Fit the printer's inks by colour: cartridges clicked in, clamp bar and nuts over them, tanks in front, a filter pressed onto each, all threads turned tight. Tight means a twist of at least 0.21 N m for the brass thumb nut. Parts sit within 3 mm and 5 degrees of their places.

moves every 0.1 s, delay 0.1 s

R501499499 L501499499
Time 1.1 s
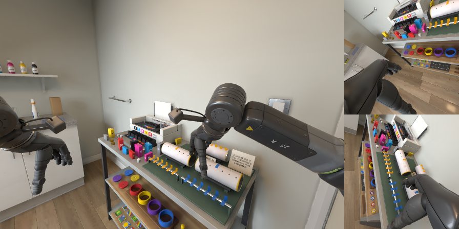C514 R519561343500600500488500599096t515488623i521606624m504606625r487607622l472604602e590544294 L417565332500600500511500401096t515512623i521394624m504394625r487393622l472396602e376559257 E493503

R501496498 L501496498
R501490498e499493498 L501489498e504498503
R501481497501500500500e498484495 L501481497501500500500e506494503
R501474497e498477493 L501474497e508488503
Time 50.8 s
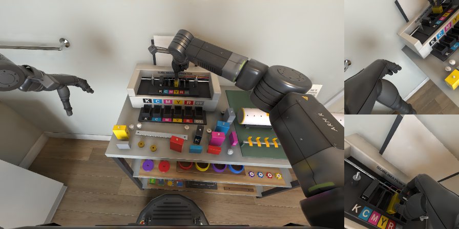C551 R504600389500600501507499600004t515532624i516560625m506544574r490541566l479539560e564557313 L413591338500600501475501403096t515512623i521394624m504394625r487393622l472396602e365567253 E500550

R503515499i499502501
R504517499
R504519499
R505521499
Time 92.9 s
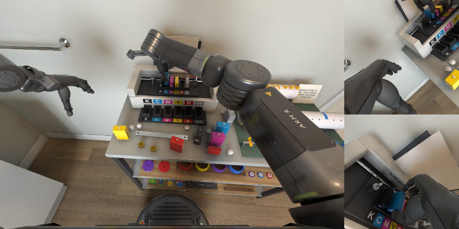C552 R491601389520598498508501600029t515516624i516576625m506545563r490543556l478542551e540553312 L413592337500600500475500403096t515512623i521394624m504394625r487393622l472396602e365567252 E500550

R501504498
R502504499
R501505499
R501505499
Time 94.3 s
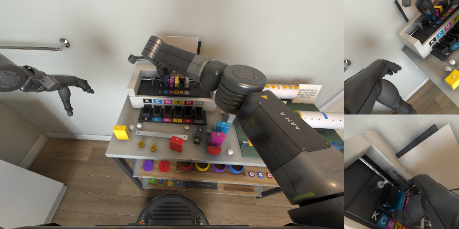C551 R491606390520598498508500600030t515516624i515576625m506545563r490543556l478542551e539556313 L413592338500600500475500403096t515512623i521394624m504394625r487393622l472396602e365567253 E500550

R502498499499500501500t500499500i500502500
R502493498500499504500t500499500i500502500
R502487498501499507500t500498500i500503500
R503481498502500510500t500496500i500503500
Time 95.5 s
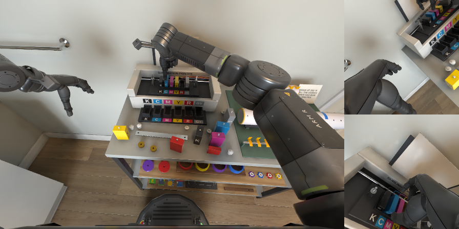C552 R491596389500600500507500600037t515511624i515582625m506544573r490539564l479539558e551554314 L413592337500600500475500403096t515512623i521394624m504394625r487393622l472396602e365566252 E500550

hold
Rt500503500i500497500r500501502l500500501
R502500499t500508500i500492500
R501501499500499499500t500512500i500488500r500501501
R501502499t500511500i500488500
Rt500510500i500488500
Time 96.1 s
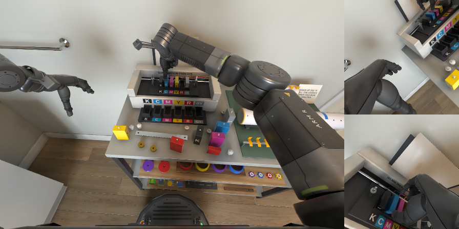C552 R491597389500600500507500600027t515518624i515575625m506544574r490540566l478539560e551554314 L413592337500600500475500403096t515512623i521394624m504394625r487393622l472396602e365567252 E500550

R502501499t500510500i500490500
R502501499t500509500i500495500
Rt500504500i500496500
R501501499i500499500
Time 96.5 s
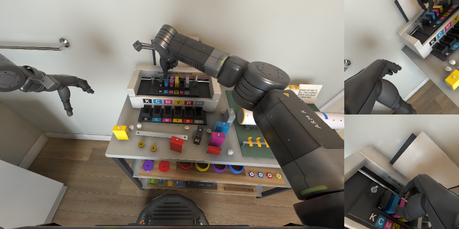C552 R491598389501600500506500600008t515530625i515562626m506544574r490540566l479539560e551555314 L413592337500600500475500403096t515512623i521394624m504394625r487393622l472396602e365567252 E500550

R501501499t500507498i501490498m500500499r500500499l500500499
R501502498t500502500i500499500m501500500r499500500l501500500
Rm501500500r499500500
R501501499m500500501r500500501
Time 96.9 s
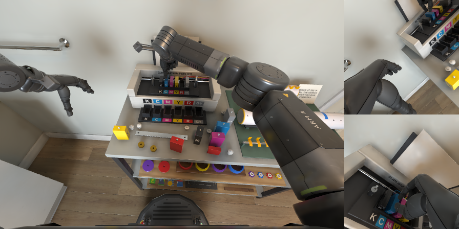C552 R491599389501600500506500600000t515535624i516556625m506544574r490540566l479539559e551555313 L413592337500600500475500403096t515512623i521394624m504394625r487393622l472396602e365567252 E500550

R501501499m499500500
R501501499
R501501499
R501501499e499497500
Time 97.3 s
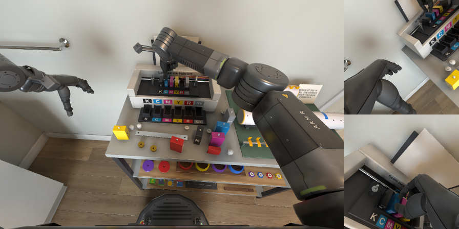C552 R491600389501600500506500600004t515533625i516560626m506544574r490540566l479539560e551556313 L413592337500600500475500403096t515512623i521394624m504394625r487393622l472396602e365567252 E500550

R501503499
R502503499
R502505499
R502508499
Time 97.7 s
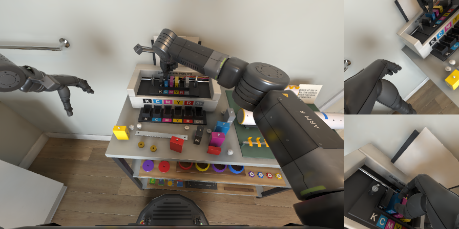C552 R491600389501600500506500600004t515533625i516559625m506544574r490540566l479539560e551555314 L413592337500600500475500403096t515512623i521394624m504394625r487393622l472396602e365567252 E500550

R502510498i500502500
R502512498
R503514499
R504516499t499500500i499502501
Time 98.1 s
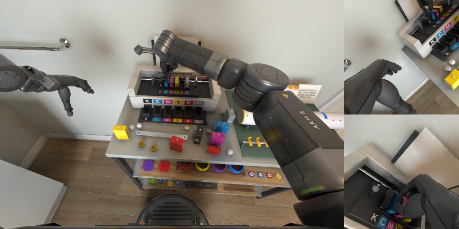C551 R491601390500600501506499600004t516533625i516560625m506544574r490540566l479539560e552556314 L413592338500600501475501403096t515512623i521394624m504394625r487393622l472396602e365567253 E500550

R504518499i499503501
R504520499
R505522499497501499500i499504501
R504523500
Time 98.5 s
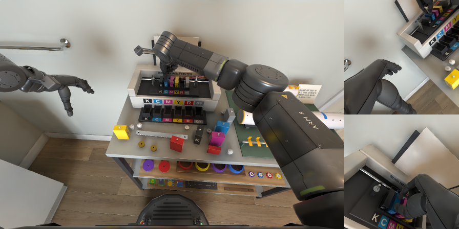C551 R491602390500600502506498600004t515533624i516560625m506544574r490540566l479539560e552557315 L413592338500600501475501403096t515512623i521394624m504394625r487393622l472396602e365567253 E500550

R504523500t499499500
R504526500
R504528500t499498500i499502501
R501501503499500500500t500503499i500497499r500500499
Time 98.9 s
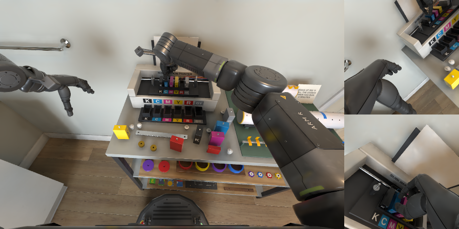C551 R491602391499600501506499600003t515534624i516560625m506544574r490540566l479539560e551557315 L413591338500600501475501403096t515512623i521394624m504394625r487393622l472396602e365567254 E500550

Rt501510497i502490497m500500497r500500497l500500498
Rt502517495i503484494l500500497
Rm500500497r500500497l501500497
Rt501509497m500500497r500500497l501500497
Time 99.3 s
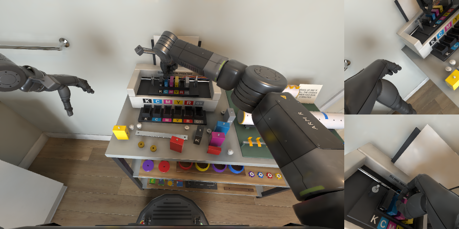C552 R491602390499600501507499600000t516541621i517553623m506544572r490540564l479539558e551557313 L413592337500600500475500403096t515512623i521394624m504394625r487393622l472396602e365567252 E500550

Rt501509497m500500497r500500497
R501495498500499500500t501506498i501493498
R501486499500497500500t500493501i499506501m500500501r500500501l500500501
R505481493501493499500t499476503i498522503m500500502r500500502
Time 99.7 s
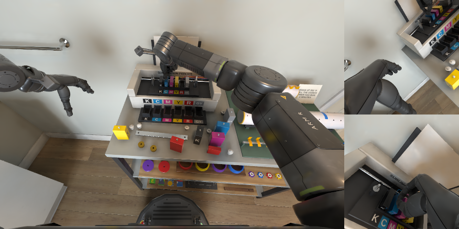C552 R491602390499600500506500600000t516543622i517553623m506544569r490540561l479539555e551557314 L413591337500600501475500403096t515512623i521394624m504394625r487393622l472396602e365566252 E500550

R513487479501487498500t499470502i498528502
R521497466501483497500t499475502m500500502r500500502l500500502e549501497
R526504459501481497500t500487500m500500502r500500502e555504493
R527506456500480497500i500504500m500500503l500500502
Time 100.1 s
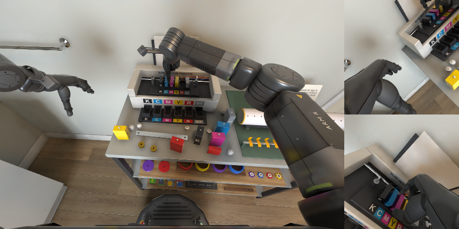C552 R495598383502600502491498600030t515516624i515578625m506544571r490540563l479539557e563556313 L413592337500600500475500403096t515512623i521394624m504394625r487393622l472396602e365567252 E500550

R527508455500479497500r500500502l500500502
R526508454500479497500
R526508455500480497500
R527507455500480497500e544502479
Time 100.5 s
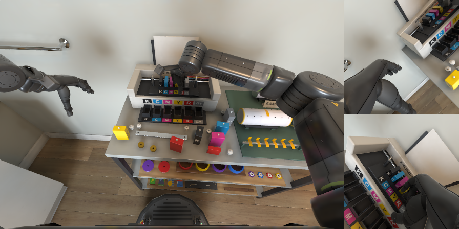C552 R505601367505600504465498593037t515511624i515582625m506544574r490540566l479539559e583558308 L413592337500600500475500403096t515512623i521394624m504394625r487393622l472396602e364567252 E500550

R527507456500480497500e542501477
R528508455500479497500e542500474
R528509454501480498500e540500471
R529509453502480498500e540501467
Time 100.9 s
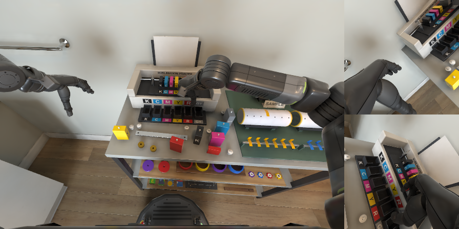C552 R515604350508599507441499581037t515511624i515582625m506544574r490540566l479539560e600559299 L413592338500600500475500403096t515512623i521394624m504394625r487393622l472396602e364566252 E500550

R529508453502480498500
R529508453502479498500
R529508454502479499500
R529508454502480498500
